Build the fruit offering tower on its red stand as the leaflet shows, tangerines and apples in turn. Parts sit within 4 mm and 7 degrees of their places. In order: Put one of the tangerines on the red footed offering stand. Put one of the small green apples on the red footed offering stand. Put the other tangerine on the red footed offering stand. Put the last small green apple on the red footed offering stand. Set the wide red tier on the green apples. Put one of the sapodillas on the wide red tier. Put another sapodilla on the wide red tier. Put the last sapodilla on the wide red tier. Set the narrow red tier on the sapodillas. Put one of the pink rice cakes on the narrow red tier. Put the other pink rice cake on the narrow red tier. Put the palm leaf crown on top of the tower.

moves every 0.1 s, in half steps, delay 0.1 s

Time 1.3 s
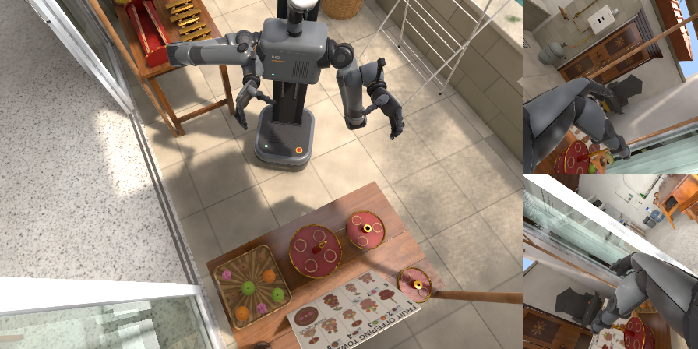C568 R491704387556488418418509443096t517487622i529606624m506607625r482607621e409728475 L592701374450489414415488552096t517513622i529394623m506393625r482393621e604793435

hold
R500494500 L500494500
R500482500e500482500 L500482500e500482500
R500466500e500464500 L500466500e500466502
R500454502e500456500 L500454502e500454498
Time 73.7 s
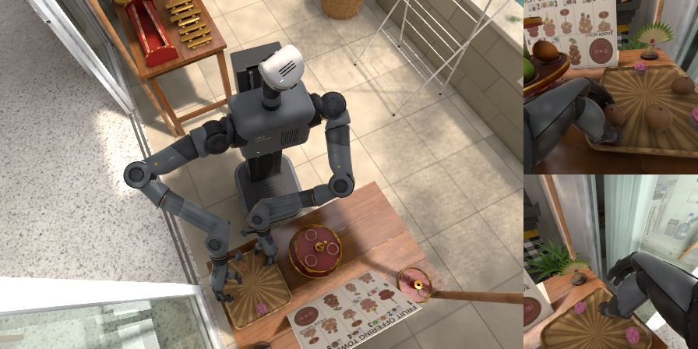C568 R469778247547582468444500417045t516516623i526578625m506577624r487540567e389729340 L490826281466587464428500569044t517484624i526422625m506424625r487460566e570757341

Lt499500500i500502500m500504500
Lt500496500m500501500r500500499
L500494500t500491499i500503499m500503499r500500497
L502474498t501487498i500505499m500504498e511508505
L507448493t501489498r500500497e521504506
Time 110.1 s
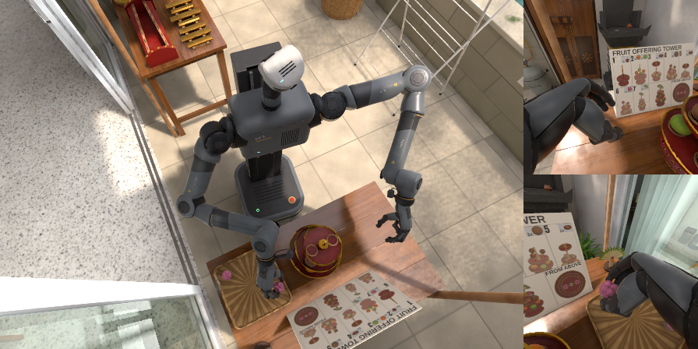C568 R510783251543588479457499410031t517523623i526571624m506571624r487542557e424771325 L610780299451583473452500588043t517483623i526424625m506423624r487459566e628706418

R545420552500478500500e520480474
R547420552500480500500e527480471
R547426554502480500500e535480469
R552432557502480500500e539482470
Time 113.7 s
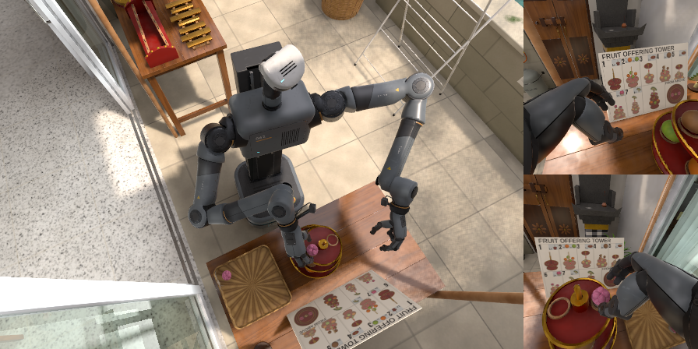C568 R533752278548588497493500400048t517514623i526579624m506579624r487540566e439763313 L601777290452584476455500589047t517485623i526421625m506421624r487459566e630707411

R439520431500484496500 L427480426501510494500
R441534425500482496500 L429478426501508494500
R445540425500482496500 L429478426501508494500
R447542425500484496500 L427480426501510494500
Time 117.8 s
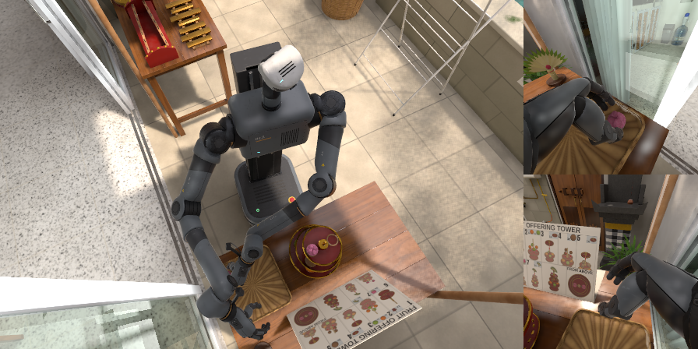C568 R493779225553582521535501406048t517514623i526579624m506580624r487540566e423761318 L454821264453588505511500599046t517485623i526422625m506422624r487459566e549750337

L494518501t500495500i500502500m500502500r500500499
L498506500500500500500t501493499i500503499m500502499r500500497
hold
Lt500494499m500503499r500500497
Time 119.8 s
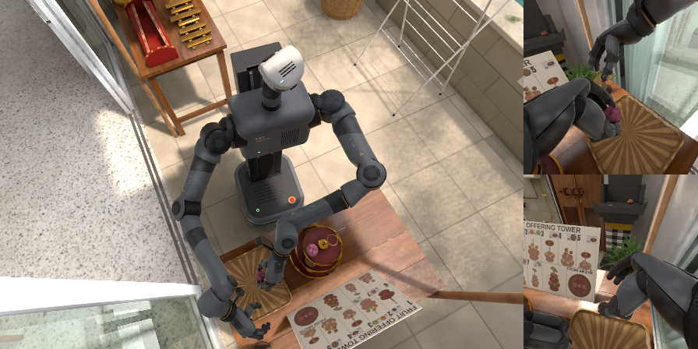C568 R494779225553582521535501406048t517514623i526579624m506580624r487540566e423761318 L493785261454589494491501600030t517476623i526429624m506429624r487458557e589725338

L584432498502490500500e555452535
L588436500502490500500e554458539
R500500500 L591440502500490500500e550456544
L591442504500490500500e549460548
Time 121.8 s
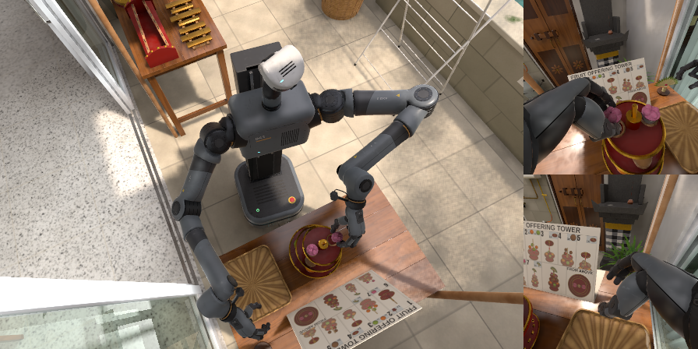C568 R493779225553582521535501406048t517514623i526579624m506580624r487540566e423761318 L559752291459588478455501589030t516476624i526429625m506429625r486457557e628703393

hold
hold
L496514500498500500500
L494528501
L494532501
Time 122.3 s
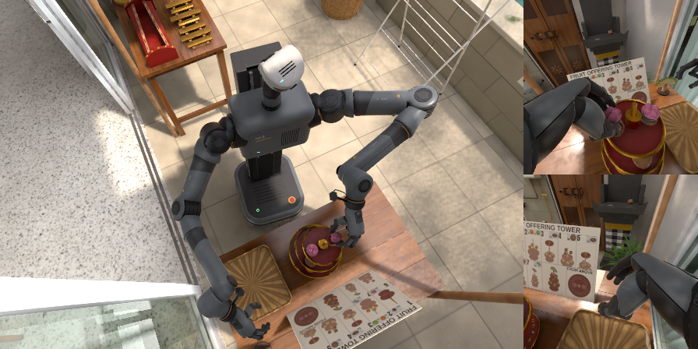C568 R493779225553582521535501406048t517514623i526579624m506580624r487540566e423761318 L558754291458588478455501589029t516475624i526429625m506430625r486457557e628703393

L496528500
L498524500
L498520500t501495499
Lt500498500i500501500m500501500
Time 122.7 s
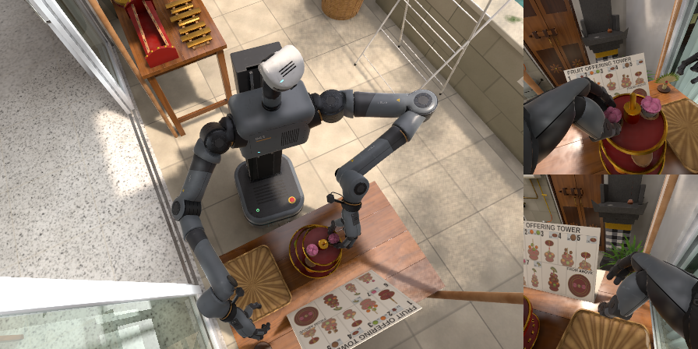C568 R493779225553582521535501406048t517514623i526579624m506580624r487540566e423761318 L557760291458588478455501589029t516475624i526429625m506430625r486457557e629706391

L500502502t500501500i500499500m500499500
Lt500502500i500499500m500498500
Lt500502500i500498500m500498500
Lt500503500i500497500m500497500
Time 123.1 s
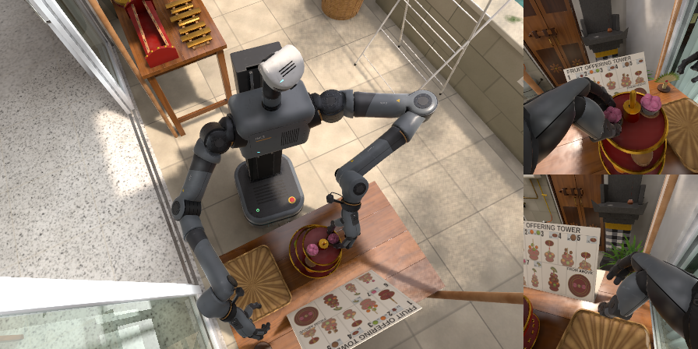C568 R493779225553582521535501406048t517514623i526579624m506580624r487540566e423761318 L557761292458588478455501589033t516477624i526428625m506428625r486457557e629707391

Lt500506500i501494500m500495500r500501501
Lt500508500i501493500m500493500r500501505
Li500496500r500501505
Lt501504500i500498500r500501506
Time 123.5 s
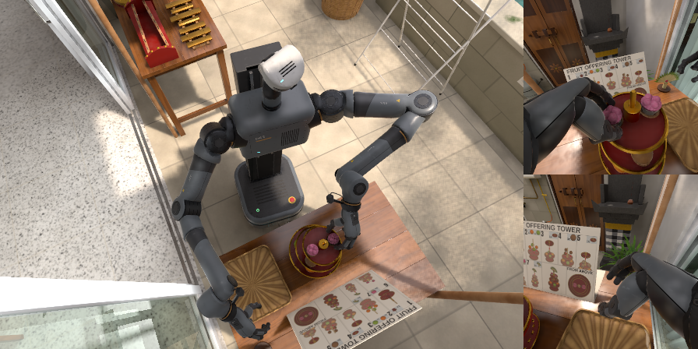C568 R493779225553582521535501406048t517514623i526579624m506580624r487540566e423761318 L557761292458588478455501589046t516484624i526421625m506422625r487459560e629707391

Lr500501505
hold
R500500498500502500500t500503500i500498500m500498500 L500496500
R495504488498508500500t500505500i500495500m500496500 L506478503
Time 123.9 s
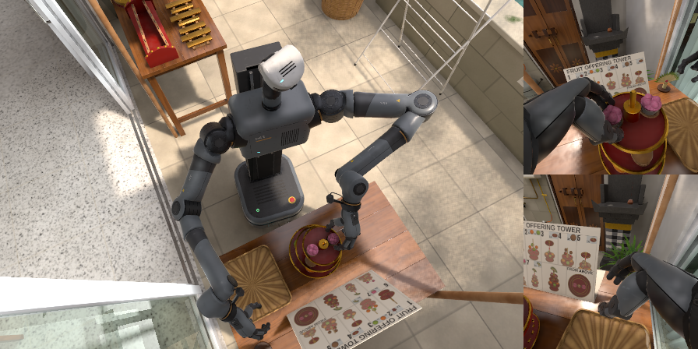C568 R493779225553582521535501406048t517515623i526579624m506580624r487540566e423761318 L557761292458588478455501589049t517486624i527421625m506420625r487460566e629707391

R490508475498516500500 L517460508
R484514461496524500500t500504500i500496500m500496500 L535454513498498500500
R479516450496530500500t500504500i500496500m500496500 L554460515498498502500
R479518448496532500500i500496500m500496500 L576482517498500504500
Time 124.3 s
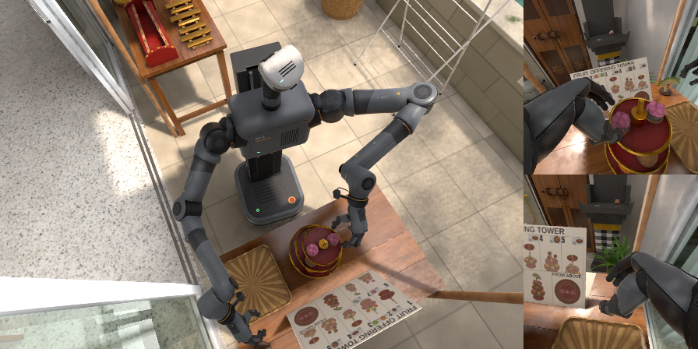C568 R490781218555582511522499402038t517520623i526574624m506575624r487540566e424761318 L563753293458588477454502589049t517486624i527420625m506420625r487460566e629704397

R481520446496534500500t500499500i500501500m500501500 L592504516498500504500
R481520446494534501500t500504499i500499500m500499500r500500499 L598516513498498504500
R481518446494534501500t500501500r500500501 L597520511499496506500
R479520446494534503500t500502500i500499500m500499500r500500501 L596520513499496506500
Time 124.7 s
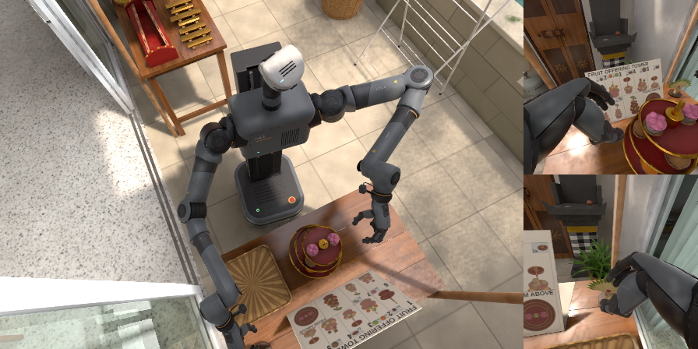C568 R486785205556583495497496400033t517522623i526572624m506573624r487540566e428762317 L583754296455586475454501589049t517486624i527420625m506420625r487460566e628702413

R481520446496534502500t501505500i500498500m500498500r500500498 L596520513498498504500
R483516447496532500500t500500501i500499500r500499500 L589520512498498504500
R486516453494528503500t500501500m500499500r500499500 L579518511496498504500
R489512467496522502500t500498500r500500501 L557512509
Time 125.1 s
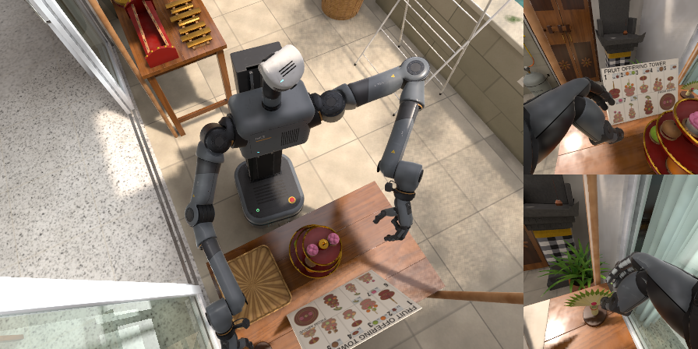C568 R481790193552583480473494404029t517525624i526570624m506571624r487540566e436762314 L603758298452584473452500588049t517486624i527420625m506420625r487460566e626702422

R492506481498514500500m500500501 L535506505500498502500
R495502490498508500500 L518502502
R497502494t500499500 L508502503500500500500
L504502502
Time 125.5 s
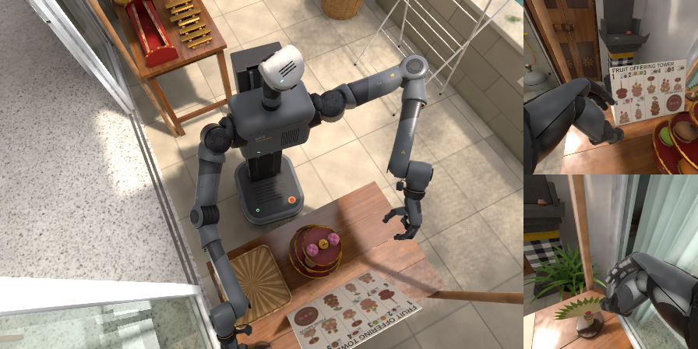C568 R480791189549583474464492407030t517523623i526570624m506571625r487540566e441761312 L610760299451583473451500587049t517486624i527420625m506420625r487460566e626701424

hold
hold
R500500500
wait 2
R512518495
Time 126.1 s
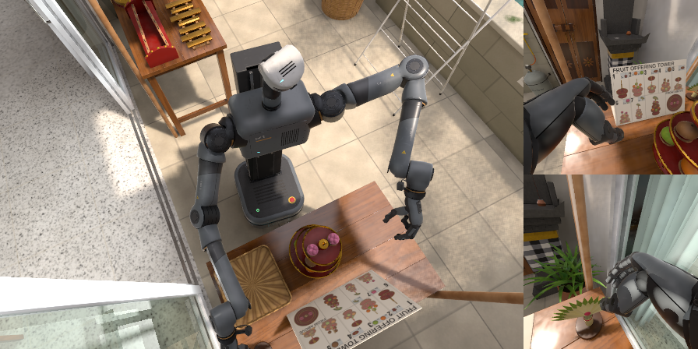C568 R480791189549583474464492407031t517523623i526570624m506571625r487540566e441761312 L610760299451583473452500587049t517486624i527420625m506420625r487460566e626701424

R523538490
R525546488500502500500
R521542490t500502500i500499500m500497499
R515538493t500505500i500497500m500494499
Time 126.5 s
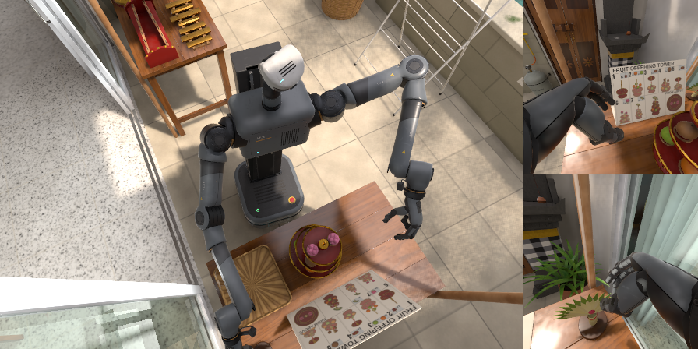C568 R483798187549583474464492407031t517523623i526570624m506571625r487540566e447761310 L610760299451583473452500587049t517486624i527420625m506420625r487460566e626701424

R510530495i500497500m500495500
R506518501t500504500i500497500m500496500
R505506508t500503500i500497500m500496500
R505502510t500503500i500497500m500495500
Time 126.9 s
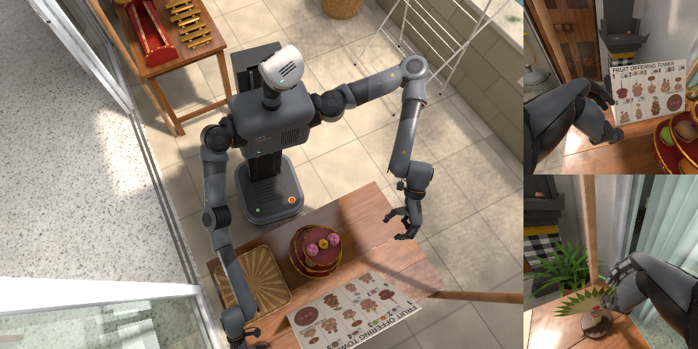C568 R486805186549583474464492407022t517528623i525567624m506565624r487540566e452760310 L610760299451583473452500587049t517486624i527420625m506420625r487460566e626701424

R503498510t500503500i500497500m500496500
R503500510t500504500i500497500m500495500
R503502510t500504500i500497500m500495500
R503500510t500504500i500496500m500495500
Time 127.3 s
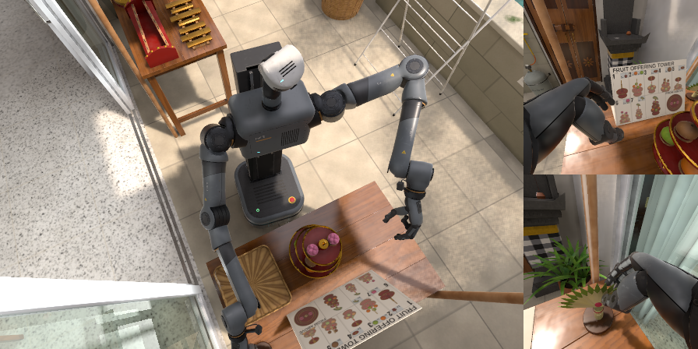C568 R487805188549583473463492407014t517531623i525564624m506560624r487540566e450763311 L610760299451583473452500587049t517486624i527420625m506420625r487460566e626701424

R503500510t500504500i500496500m500495500
Rt500504500i500496500m500495500
Rt500504500i500496500m500496500
Rt500504500i500496500
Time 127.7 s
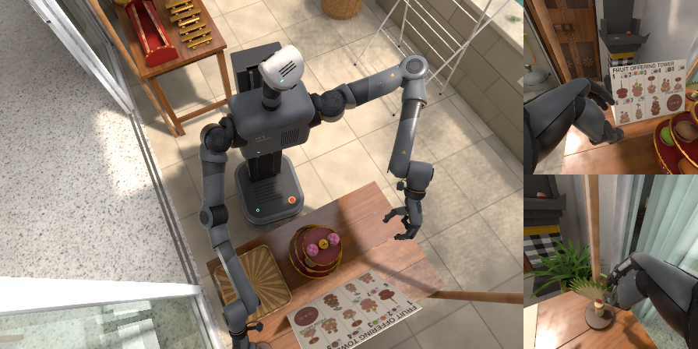C568 R488805190549583473464492407004t517536624i525559624m506554625r487540566e449765313 L610760299451583473452500587049t517486624i527420625m506420625r487460566e626701424

Rt500499500i500496500m500499500
Rt500504499i500499500m500498499
Rt501510496i500498498m500495497r500500498
R500498500t502517494i500496498m500492496r500500497
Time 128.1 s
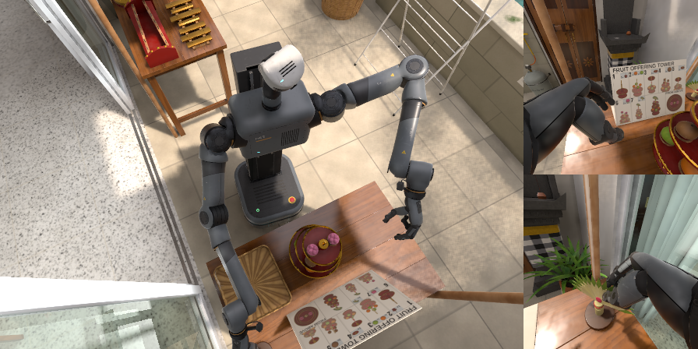C568 R488805190549583473464492407002t517536624i524556625m506553625r487540566e449764313 L610760299451583473452500587049t517486624i527420625m506420625r487460566e626701424

R500484500i500494497m500492496
R500466500t501514495r500500497
R500456502r500500497
R502456504
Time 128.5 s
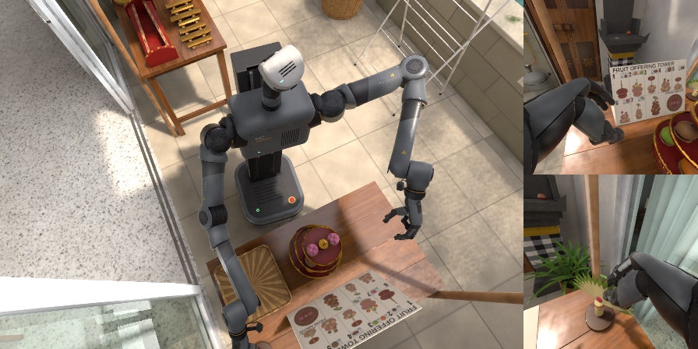C568 R488802190549583473464492407000t517539623i524557624m506552624r487540563e448764312 L610760299451583473452500587049t517486624i527420625m506420625r487460566e626702424

R507456513500496500500r500500497e476496500
R512452525500492500500
R522444546500486500500
R532436561498480500500r500501498
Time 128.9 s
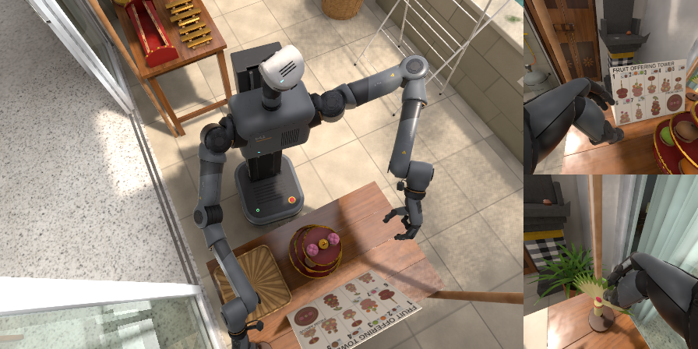C568 R489791193550583475466492406000t517539623i524556624m506552624r487540560e443764313 L610760299451583473452500587049t517486624i527420625m506420625r487460566e626701424

R537434571498478500500
R539434573500478500500
R539436571500478500500r500501499
R541438571500478500500
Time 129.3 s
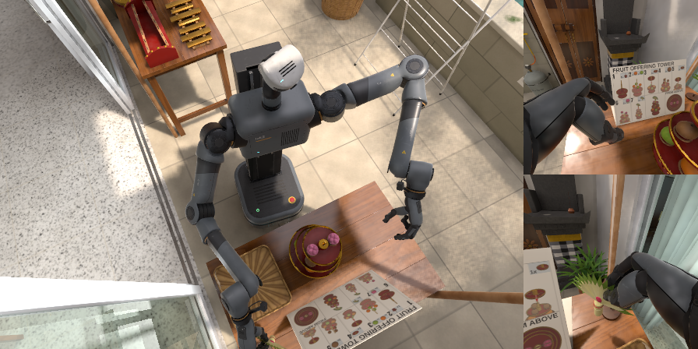C568 R497777208553583481480490402000t517539623i524556624m506552624r487541558e434766317 L610760299451583473452500588049t517486624i527420625m506420625r487460566e626701424

R541438571500476500500e478490502
R541438573500476500500e480488498
R541438573500478500500e487488495
R543436572500478500500
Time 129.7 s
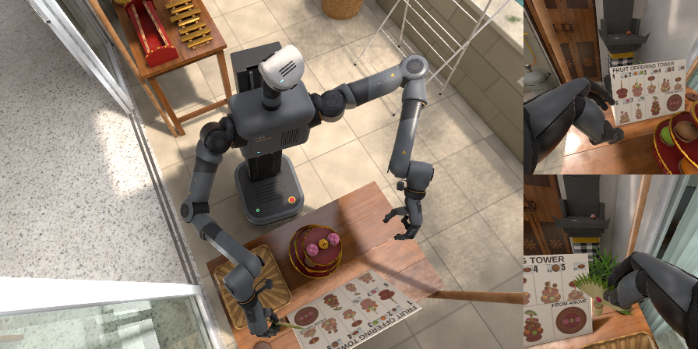C568 R506763224555583489497489401000t517539623i524556624m506552624r487542557e429765318 L610760299451583473452500587049t517486624i527420625m506420625r487460566e626702424

R543436570500478500500
R543436570500476500500
R543436570500476500500
R541436571500478498500
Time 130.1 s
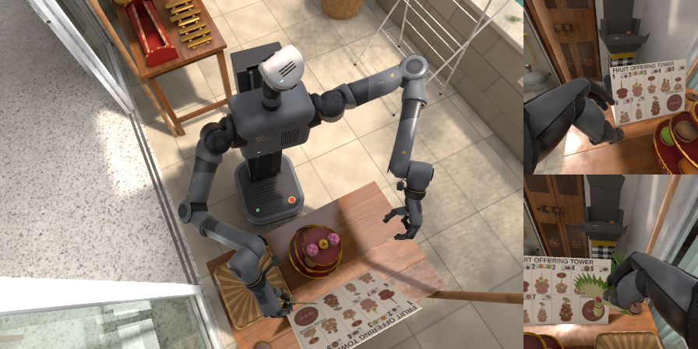C568 R516749240556583498513488402000t517539623i524556624m506552624r487542557e429763316 L610760299451583473452500587049t517486624i527420625m506420625r487460566e626702424

R541436573500478498500
R543438572500478500500
R543436570500478500500
R543438570500478500500
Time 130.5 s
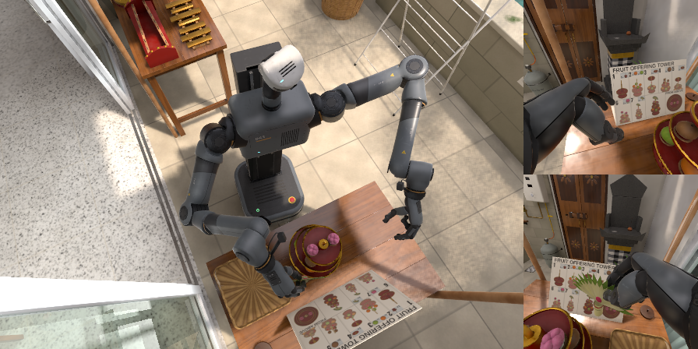C568 R525736256556583506529487405000t517539623i524556624m506552624r487542557e432759313 L610760299451583473452500587049t517486624i527420625m506420625r487460566e626702424

R543440572500478500500
R543442572500478498500
R545450568500480498500
R542464560500482500500
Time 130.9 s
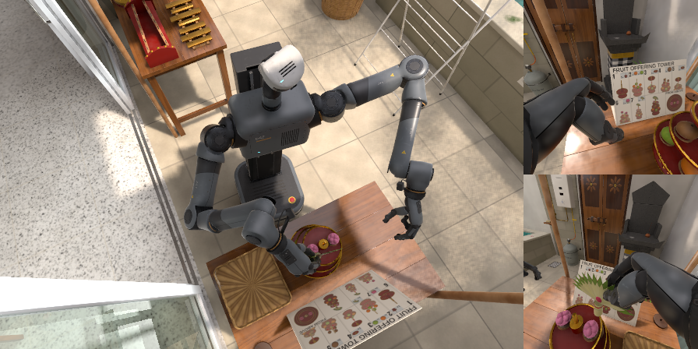C568 R535722272554583515544487411000t517539623i524556624m506552624r487542557e439753308 L610760299451583473452500587049t517486624i527420625m506420625r487460566e626702424

R534488541500488500500
R524508520
R513512507
R506508501
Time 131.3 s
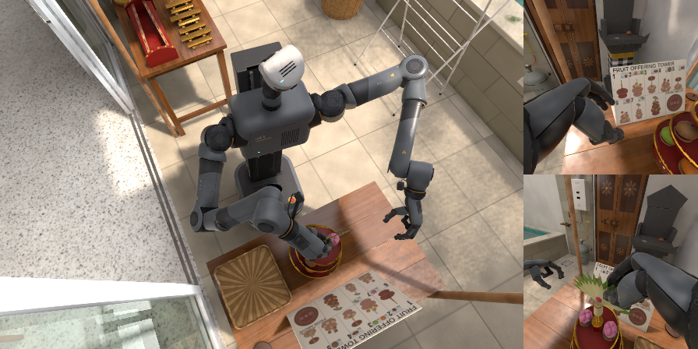C568 R543719282553583519552487416000t517539623i524556624m506552624r487542557e444750306 L611760299451583473452500587049t517486624i527420625m506420625r487460566e626702424

hold
R502502500
hold
hold
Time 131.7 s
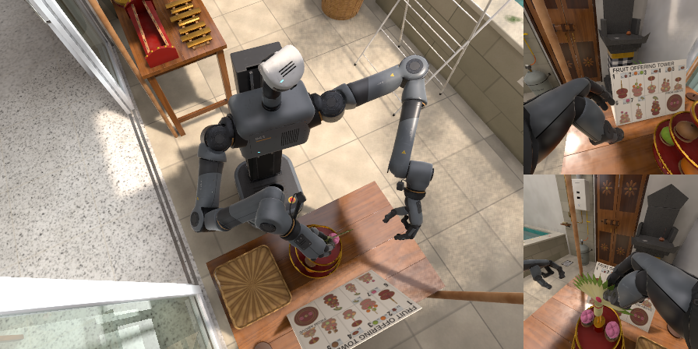C568 R544720282553582519552487416000t517539623i524556624m506552624r487542557e444751306 L610760299451583473452500587049t517486624i527420625m506420625r487460566e626702424

hold
R498502500498498500500
R496504500494492501500
R494506501494490501500
R496508500
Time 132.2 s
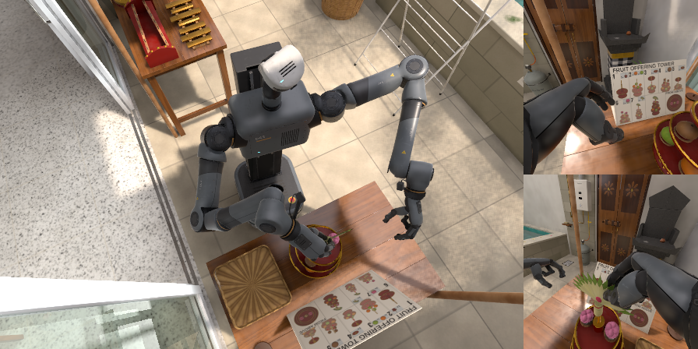C568 R544721282552583519554485417000t517539623i524556624m506552624r487542557e444751306 L610760299451583473452500587049t517486624i527420625m506420625r487460566e626702424

R498510500500498500500
R500510500500498500500
R500508500
R500508502
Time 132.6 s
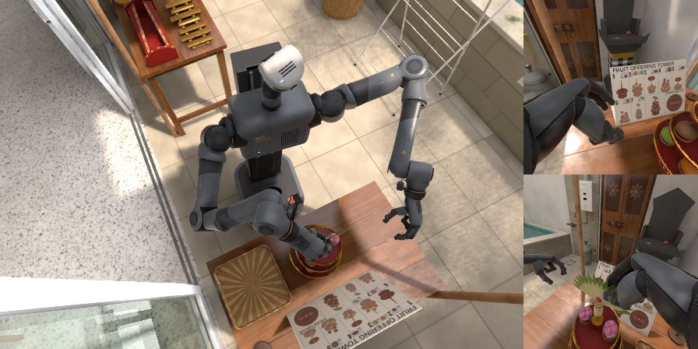C568 R543723282552583520557484419000t517539623i524556624m506552624r487542557e443753307 L610760299451583473452500587049t517486624i527420625m506420625r487460566e626702424

R500508502
hold
R500500500
hold
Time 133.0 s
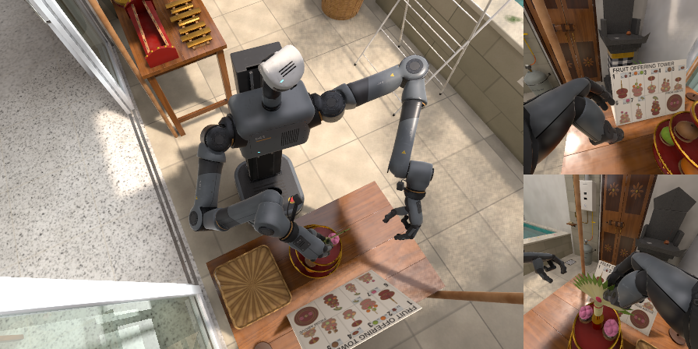C568 R543724282552583520557484419000t517539623i524556624m506552624r487542557e442754308 L610760299451583473452500587049t517486624i527420625m506420625r487460566e626702424

hold
R498510500
R498522500
R500524500
R500520500t501510497i500496499m500494497r500501499
Rt500503499i500499500m500498499r500501500
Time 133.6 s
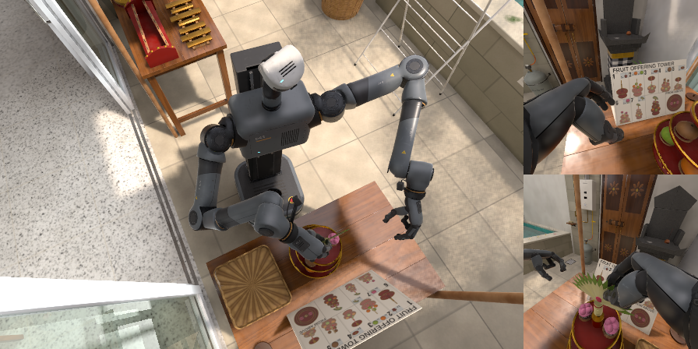C568 R543728282552583520557484419000t517539623i524556624m506552624r487542557e441756309 L610760299451583473452500587049t517486624i527420625m506420625r487460566e626702424

R500504500t500499500i500501500m500501500r500499500
Rt500499500i500501500m500501500r500499501
Rt500498500i500502500m500502500
Rt500498500i500502500m500502500
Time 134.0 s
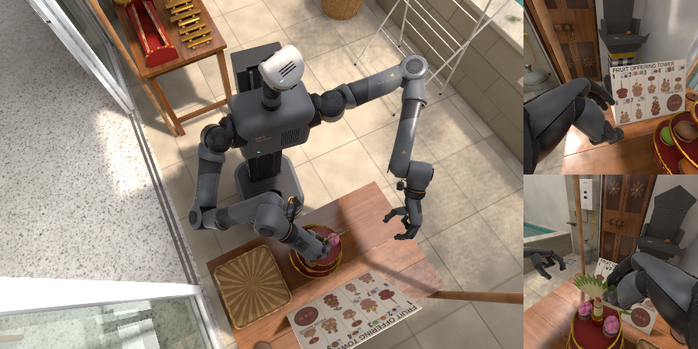C568 R543729282552583520557484419003t517537623i525558624m506554625r487542557e441757310 L610760299451583473452500587049t517486624i527420625m506420625r487460566e626702424

Rt500494500i501506500m500508500r500500501
Rt500490500i501511500m500514500r500499505
Ri501508500r500498506
Ri500504500r500499506
Rr500500504
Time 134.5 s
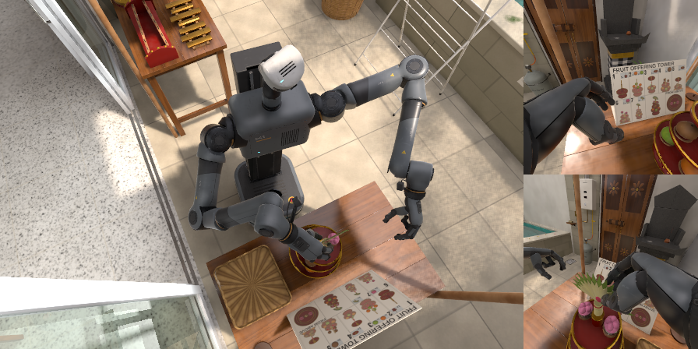C568 R543729282552583520557484419022t517528623i525568624m506566625r487541562e441757310 L610760299451583473452500587049t517486624i527420625m506420625r487460566e626702424

Rr500500503
R498496500
R488478497
R475462490t500496501i500503501m500503500
